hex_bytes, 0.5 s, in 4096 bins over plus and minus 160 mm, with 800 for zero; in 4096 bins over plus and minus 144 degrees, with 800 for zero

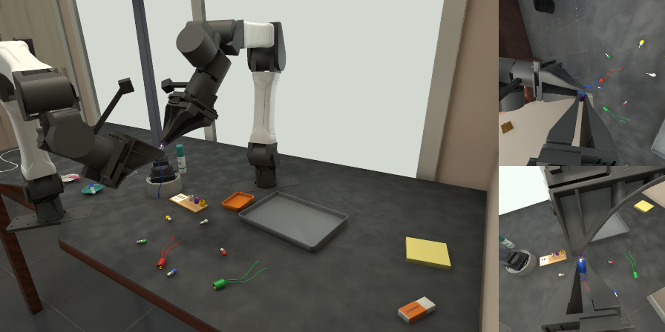R -197 222 635, 65 60 46, 63 -9 -77, 13. L -182 202 654, -48 76 -44, 65 64 40, 9. Camera 444, -2 38 92, 100 5 0

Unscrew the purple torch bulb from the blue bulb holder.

8097F480E8037FE800F5D8088708017FE7F56C4A4B
